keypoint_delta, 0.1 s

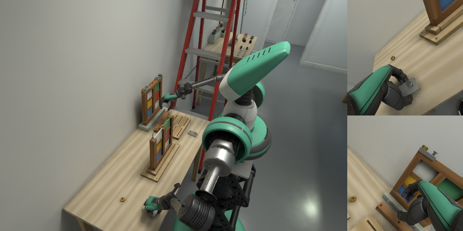R -9 962 1296, -25 96 -10, -96 -24 12, 37, tips 15 21 125, 24 73 126, 6 73 125, -10 41 66, -21 39 60. L -44 1144 622, 0 100 0, 90 0 -44, 32, tips 15 -22 124, 23 -68 125, 6 -69 124, -10 -43 56, -22 -41 51. Base. Camera 1158, 3 62 78, 100 -5 0

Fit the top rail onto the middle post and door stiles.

R497548519495499510504501513t500500500r500500499l500500500 L500501500486500506513501493t502480495i499510497m499508497r500500500l501501501 B500500500
